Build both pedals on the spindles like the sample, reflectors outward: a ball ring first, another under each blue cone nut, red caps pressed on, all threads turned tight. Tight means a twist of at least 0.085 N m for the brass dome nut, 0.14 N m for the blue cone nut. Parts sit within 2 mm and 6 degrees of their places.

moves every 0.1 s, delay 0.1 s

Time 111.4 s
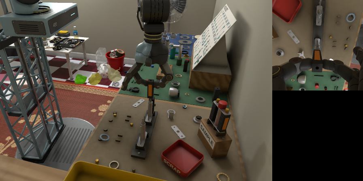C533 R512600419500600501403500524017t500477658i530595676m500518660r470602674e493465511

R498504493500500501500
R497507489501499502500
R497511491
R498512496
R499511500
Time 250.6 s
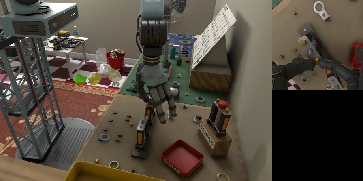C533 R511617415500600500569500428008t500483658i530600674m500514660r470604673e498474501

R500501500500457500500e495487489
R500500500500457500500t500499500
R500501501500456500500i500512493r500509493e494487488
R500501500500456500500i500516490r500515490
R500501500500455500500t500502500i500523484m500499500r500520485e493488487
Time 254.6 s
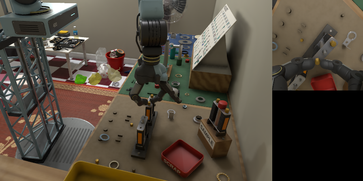C533 R511617415500600500591500542009t500482658i530619661m500515660r470616665e493464491

R500500501500469500500t500500499m500499499
R500501500500488500500t500501498i500498502m500496497r500505496
R500502500500513500500i500493506m500495497r500502499e503504507
R500502500500534500500t500503498i500493506r500499501
R500501500500544500500i500492506m500494498r500496503e509514520
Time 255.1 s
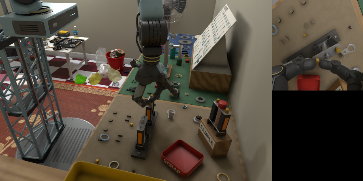C533 R511617415500600500575500566006t500484657i530622659m500513660r470621661e491461487

R500501499500546500500i500492506m500494497r500494505
R500501499500545500500t500504498i500492506m500493496r500493505e508515518
R500501499500544500500t500505498i500492505m500492496r500492506
R500501499500544500500i500492505
R499502499500544500500i500492505r500494504e505512513
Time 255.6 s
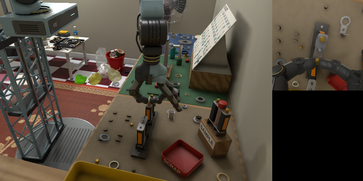C533 R511617415500600500598500482005t500484658i530609669m500512660r470612668e495468496

R499502499500543500500i500492505r500497502
R499502499500543500500e505512513
R499502499500543500500i500496502r500498501
R499502499500543500500e504511511
R499502500500543500500
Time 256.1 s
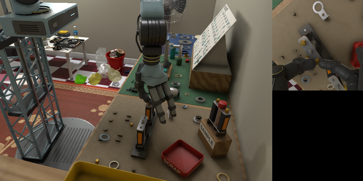C533 R511617415500600500562500421005t500484658i530600674m500513660r470607671e498475502

R499501500500535500500t500503498i500499500m500494497r500499501e503509509
R499502500500505500500t500501499i500500501m500498499r500501500
R500502500500474500500t500499500i500501500m500501500
R500501500500458500500e496488491
R500501500500455500500t500498500m500501500r500501499
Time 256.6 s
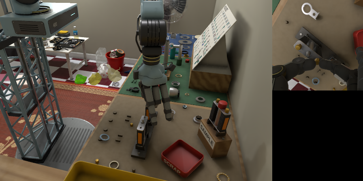C533 R511617415500600500545500411006t500484658i530600675m500513660r470606672e499477504

R500501501500456500500m500502500e495488491
R500501500500457500500t500497500m500503500r500501499
R500501500500457500500t500498500e495488490
R501501500500457500500t500499500i500501499r500503498
R500501501500456500500i500512493r500509494e494487489
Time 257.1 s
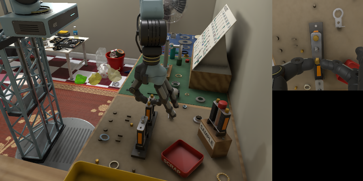C533 R511617415500600500596500471012t500481658i530600675m500516660r470602674e496470498

R500501500500456500500i500514491r500518487
R499501501500455500500t500502500i500522484m500498500r500522483e493487487
R500501501500455500500t500505500m500495500
R500500500500455500500m500495500
R500501500500462500500t500504500m500495500r500508493e493488488
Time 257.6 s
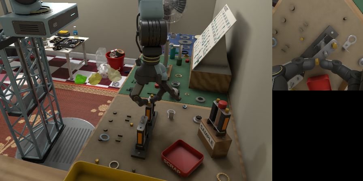C533 R511617415500600500590500543009t500482658i530619662m500515660r470617664e493464491

R500501500500479500500t500500499m500498499
Rt500501498i500499501m500495497r500504497
Rt500503498i500495504m500493496r500498501
Rt500504498i500491507m500493496r500494505
Rt500505498i500492507m500492496r500492506
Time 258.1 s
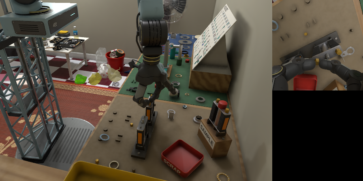C533 R511617415500600500570500572006t500483658i530621661m500513660r470620661e491461487

R500501500500502500500i500492506r500492506
R500501499500516500500i500492506r500492506
R500502499500534500500i500492505r500492505
R500502499500544500500i500492505r500493504e508513517
R500502499500546500500i500493504r500497502
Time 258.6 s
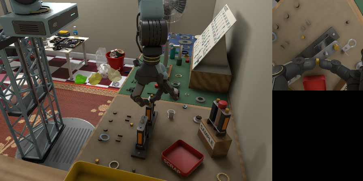C533 R511617415500600500589500546006t500484658i530608670m500513660r470608670e492463489

R500502499500545500500i500493504r500495503e507514517
R500502498500545500500
R499502498500544500500i500495502r500497502e506513514
R499502498500544500500r500498501
R499502499500544500500i500497501e505512513
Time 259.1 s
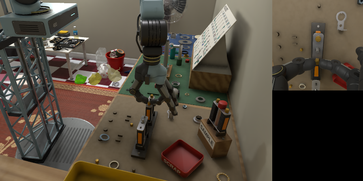C533 R511617415500600500594500467006t500484658i530599674m500513660r470603673e496470498

R499502499500544500500i500496502r500500499
R499502499500543500500t500505497r500499500e505512512
R499502499500543500500r500498501
R499502499500544500500r500495502e504511511
R499501499500536500500t500503498m500494497r500497501
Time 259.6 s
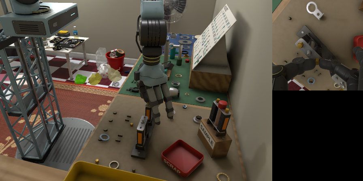C533 R511617415500600500542500409006t500484658i530595676m500513660r470600674e499476504

R499502499500504500500t500501499m500498499r500501499
R499502499500473500500t500499500i500501500m500501500e498493495
R499501500500459500500r500502499
R500501500500457500500t500499500m500502500e496489492
R501501500500457500500t500498500m500502500
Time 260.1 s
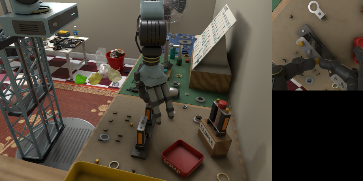C533 R511617414500600500560500420008t500483658i530596676m500514660r470600674e499476503

R501501501500457500500t500497500m500503500e495487491
R500501501500456500500t500498500m500502500
R500501500500457500500i500510494m500502500r500509495e494487489
R500501500500456500500t500501500i500515491r500516490
R500501500500456500500i500517490r500518488e493486487
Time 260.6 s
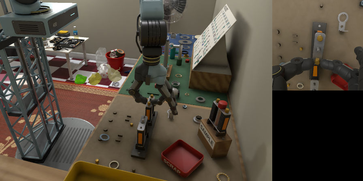C533 R511618415500600500599500487013t500481658i530600674m500517660r470605671e496470497

R500500500500456500500t500502500i500522485m500498500r500517487
R499501501500455500500t500505500m500495500e493487487
R500501500500455500500t500505500m500495500r500506495
R500501501500463500500m500495500
R500501500500480500500t500500499i500501499m500498499
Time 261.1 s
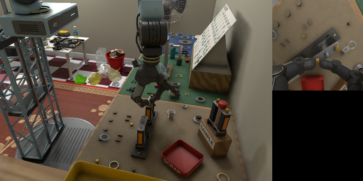C533 R511617415500600500577500563006t500484658i530624658m500514661r470625657e492463489

R500502500500502500500t500501498i500497503m500495497r500496503e501501504
R500502500500525500500i500493506m500495496r500493506e506509513
R500501500500539500500t500503498i500493506m500494497r500493506
R500501499500545500500t500503499i500494505m500495498r500493506e507513518
R500501499500545500500i500493505r500492506
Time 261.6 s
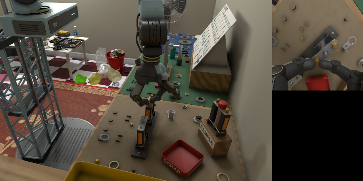C533 R511617415500600500592500538006t500484658i530618662m500513660r470619662e493464491

R500502500500545500500t500504498i500493505m500494497r500492506e507513516
R500502499500544500500i500493505m500493497r500492505
R500502499500543500500t500505498i500492505r500492505e506513514
R500502499500543500500i500492505r500492505
R499502500500543500500i500493504r500492505e505513513
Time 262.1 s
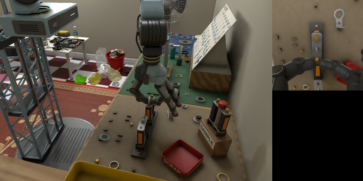C533 R511617415500600500591500459005t500484658i530608670m500512660r470607670e497471499

R499502499500543500500i500493504r500493504
R500502499500543500500e504511511
R500502500500544500500i500495502
R499502500500543500500r500498501e503510510
R499502500500521500500t500502499i500499500m500496498r500499500
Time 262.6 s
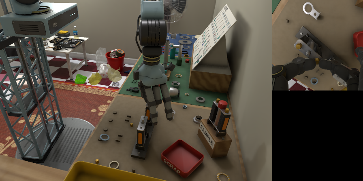C533 R511617414500600500541500409005t500484658i530600674m500513660r470599675e499477504

R500502500500487500500t500499500i500503499m500499500r500501500
R500502499500464500500m500501500e497490493
R500502500500457500500t500499500
R500502501500456500500t500499500m500502500e496488491
R500501500500456500500t500498500m500502500
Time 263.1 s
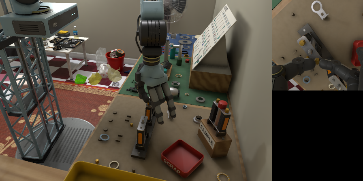C533 R511617415500600500566500425007t500483658i530601674m500514660r470600675e498476503

R500501500500456500500t500497500m500503500e495488491
R500501500500457500500
R500500501500457500500t500499500i500509495r500509494e494487489
R500500500500456500500i500515490r500512493
R500501500500456500500t500501500i500518488r500513491e493486487
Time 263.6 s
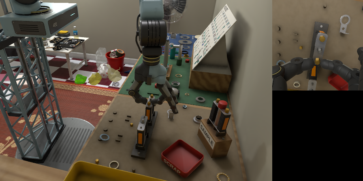C533 R511617415500600500600500495013t500480658i530606671m500517660r470604672e496469497

R500501500500455500500t500504500i500516487m500496500r500518486
R500501501500455500500t500505500m500495500e492485487
R500500500500457500500t500505500m500495500
R500501500500470500500t500501500m500495500
Rt500500499i500501500m500497498r500501500
